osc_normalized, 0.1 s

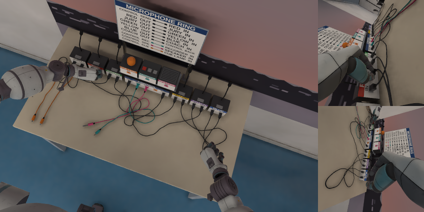R 560 -441 215, 62 -35 -70, 49 87 0, 11, tips 21 35 153, 23 80 155, 9 54 92. L 792 290 50, 59 -13 -79, -13 96 -26, 0, tips 19 -43 153, 26 -71 155, 9 -56 79. Base. Camera 218 -181 1477, 34 5 -94, 34 -94 7

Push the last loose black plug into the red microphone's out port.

[0.000, 0.000, 0.000, 0.000, 0.000, 0.000, 0.82, 0.000, 0.000, 0.000, 0.000, 0.000, 0.000, 0.000, 0.000, 0.000, -0.017, 0.001, 0.003, 0.000, 0.000, 0.000, 1.00, -0.002, 0.012, 0.006, -0.004, -0.010, 0.005, 0.000, 0.000, 0.000, 0.002, 0.000, -0.001]
